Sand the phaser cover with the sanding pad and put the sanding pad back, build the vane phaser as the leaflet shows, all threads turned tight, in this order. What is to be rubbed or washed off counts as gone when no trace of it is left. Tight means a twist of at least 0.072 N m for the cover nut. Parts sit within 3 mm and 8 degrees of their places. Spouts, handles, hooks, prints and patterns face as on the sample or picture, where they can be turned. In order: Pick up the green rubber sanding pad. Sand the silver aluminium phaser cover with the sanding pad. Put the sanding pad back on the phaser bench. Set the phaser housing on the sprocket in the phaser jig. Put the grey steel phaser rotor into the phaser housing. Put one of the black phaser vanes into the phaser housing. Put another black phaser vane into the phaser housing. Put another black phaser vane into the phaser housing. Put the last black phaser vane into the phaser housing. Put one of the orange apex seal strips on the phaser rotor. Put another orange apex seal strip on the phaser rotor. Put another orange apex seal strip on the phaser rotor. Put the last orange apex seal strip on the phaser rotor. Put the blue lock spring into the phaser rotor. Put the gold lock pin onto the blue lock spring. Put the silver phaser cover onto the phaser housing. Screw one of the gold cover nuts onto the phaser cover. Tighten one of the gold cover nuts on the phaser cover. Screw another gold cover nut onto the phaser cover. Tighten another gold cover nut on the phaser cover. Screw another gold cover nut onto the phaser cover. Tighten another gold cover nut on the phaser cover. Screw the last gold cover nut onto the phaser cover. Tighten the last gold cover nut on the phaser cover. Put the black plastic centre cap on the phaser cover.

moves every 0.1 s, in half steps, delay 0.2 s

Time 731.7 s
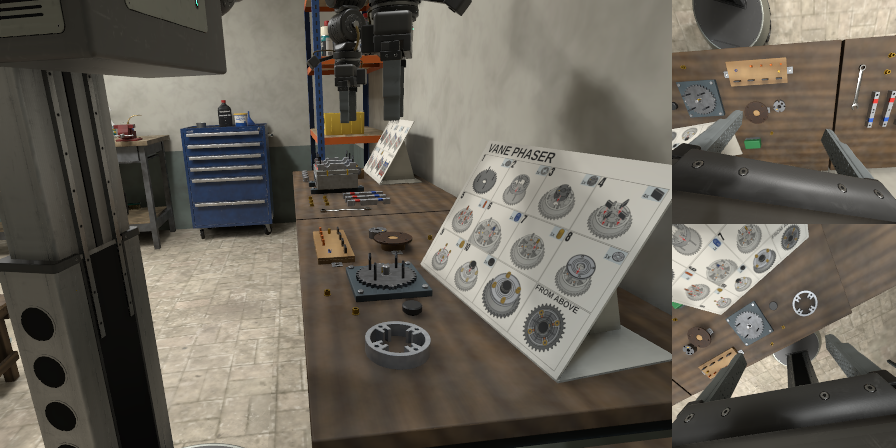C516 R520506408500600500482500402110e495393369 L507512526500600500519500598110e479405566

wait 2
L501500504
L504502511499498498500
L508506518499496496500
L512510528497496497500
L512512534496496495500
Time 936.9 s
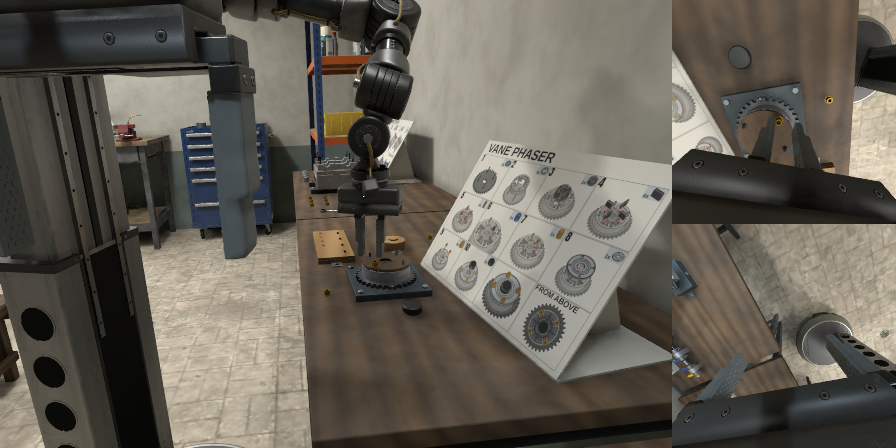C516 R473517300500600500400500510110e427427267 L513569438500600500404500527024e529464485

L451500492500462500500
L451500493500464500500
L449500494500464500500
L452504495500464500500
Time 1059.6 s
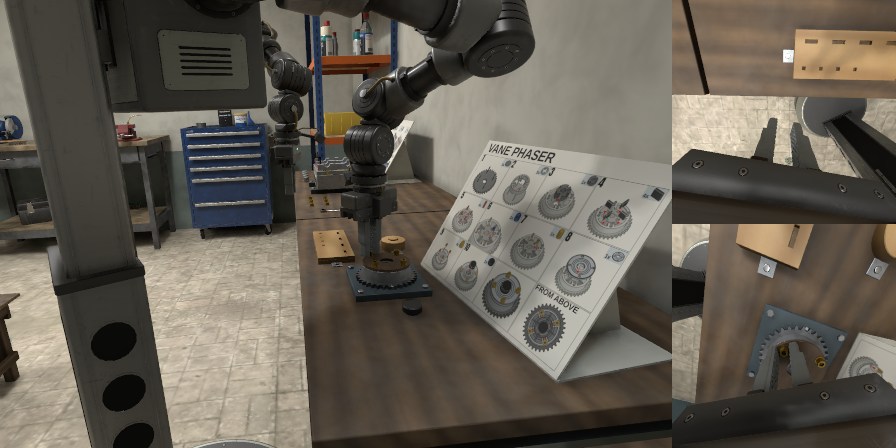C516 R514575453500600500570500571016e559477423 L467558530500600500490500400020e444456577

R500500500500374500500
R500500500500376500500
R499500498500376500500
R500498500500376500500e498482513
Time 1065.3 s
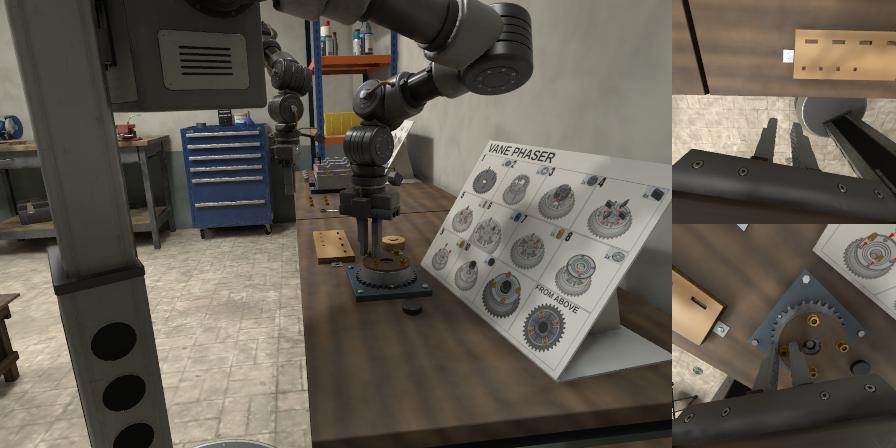C516 R514575453500600500586500450016e559484419 L467558530500600500490500401020e444456577

R500500500500376500500
R500500500500376500500
R498500501500374500500e500484513
R500498500500376500500
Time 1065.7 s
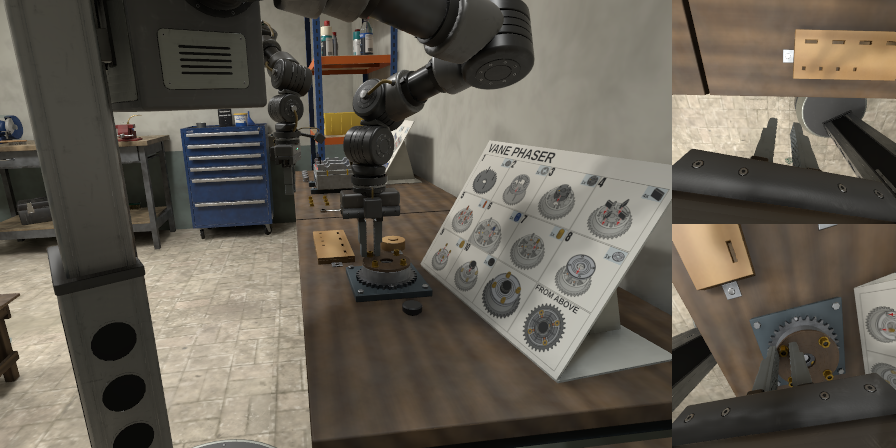C516 R514575452500600500598500520016e559482420 L467558530500600500490500400020e444456577

R500498500500376500500
R500500500500376500500
R499500498500374500500e498486511
R500500500500374500500
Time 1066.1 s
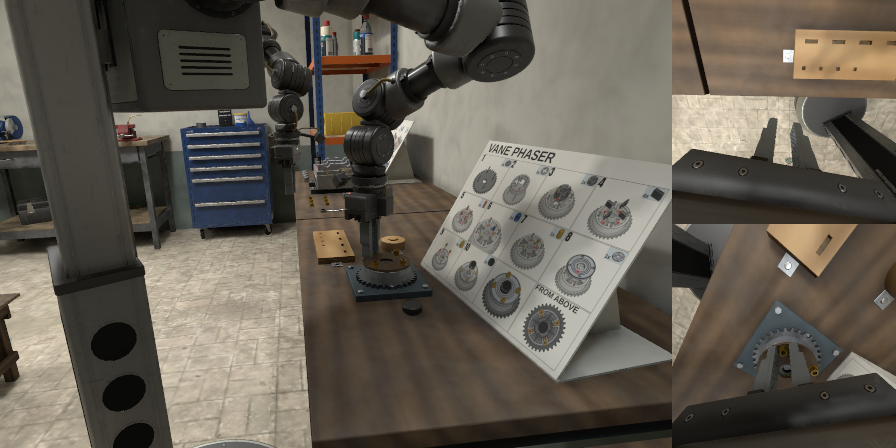C516 R514575453500600500547500588016e559479422 L467558530500600500490500401020e444456577

R500500500500376500500
R498500501500378500500e498488511
R500500500500374500500
R500500500500374500500
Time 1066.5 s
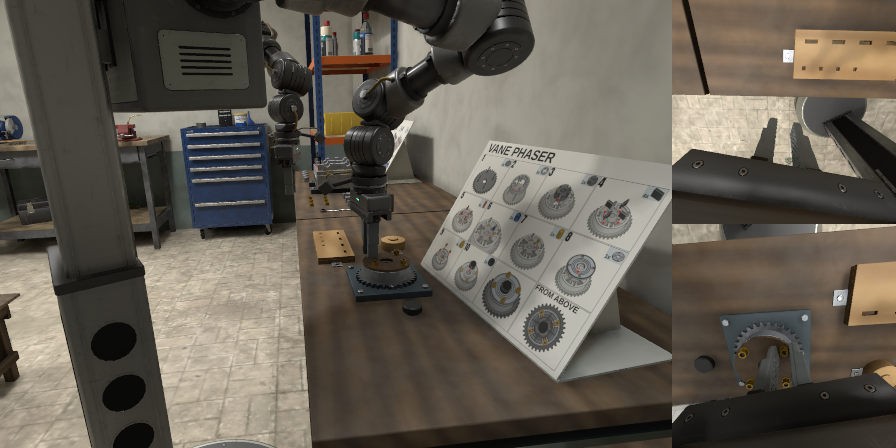C516 R514575453500600500463500593016e559476423 L467558530500600500490500400020e444456577

R500500500500374500500e498482513
R499500498500374500500
R500498500500376500500
R500498500500376500500
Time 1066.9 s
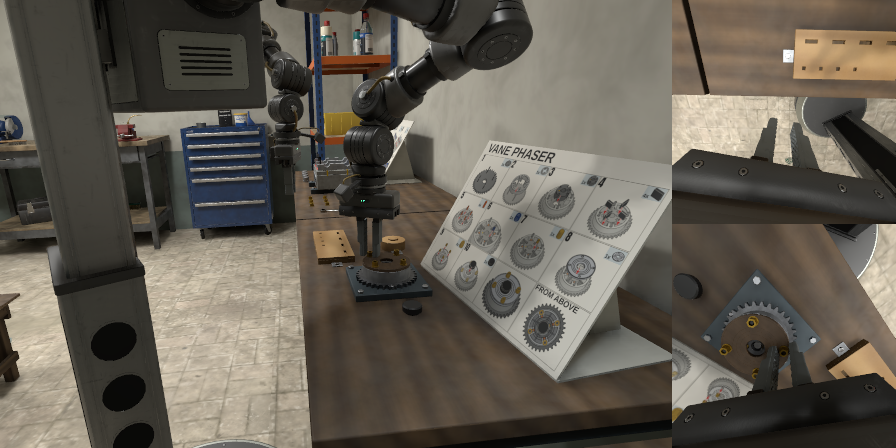C516 R514575453500600500405500531016e559473426 L467558530500600500490500401020e444456577

R500500500500376500500e501506496
R499500498500374500500
R499500498500376500500
R500500500500374500500
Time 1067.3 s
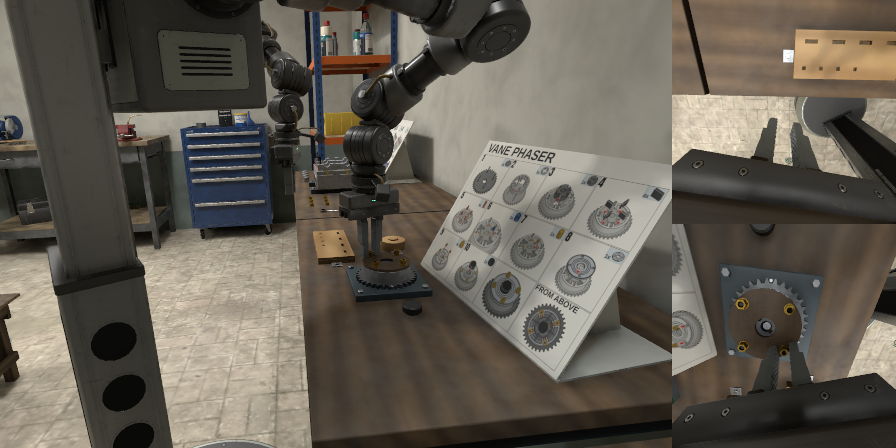C516 R514575453500600500415500447016e559472427 L467558530500600500490500401020e444456577

R500500500500384500484e501504496
R500500500500422500500
hold
hold
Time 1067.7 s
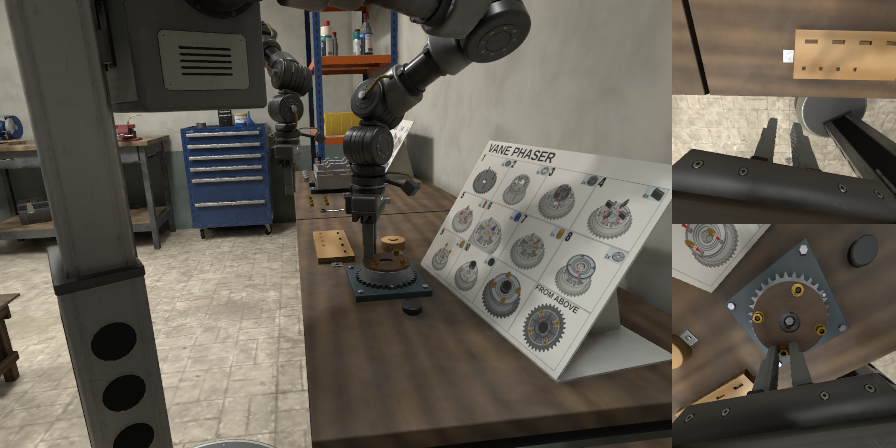C516 R514575453500600500485500401015e559471427 L467558530500600500490500400020e444456577

hold
hold
R500500500500546500500
R500500500500592500500
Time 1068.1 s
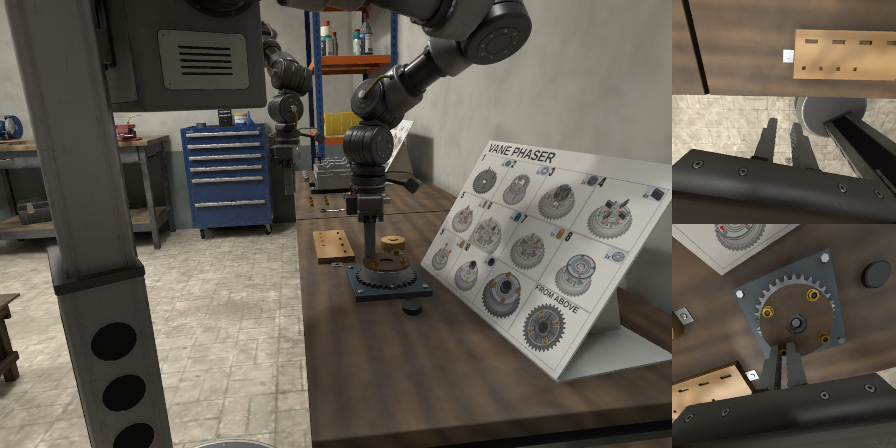C516 R514575453500600500498500400009e559472427 L467558530500600500490500400020e444456577

R500500500500616500500
R500500500500618500500
R500500500500620500500
R500500500500614500500
